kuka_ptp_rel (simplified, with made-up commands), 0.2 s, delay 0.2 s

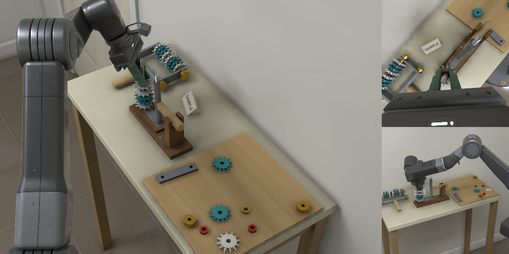R joints -38 60 48 -25 79 -70, 676 287 128, 17 -39 -91, -91 -41 0, 19. Torso joints 492. Camera -207 -527 1102, 58 43 -70, 59 -80 0

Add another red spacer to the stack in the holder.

PTP_REL {A1 0.03, A2 -0.02, A3 0.06, A4 -0.01, A5 -0.02, A6 -0.03}
GRIP(65.9)
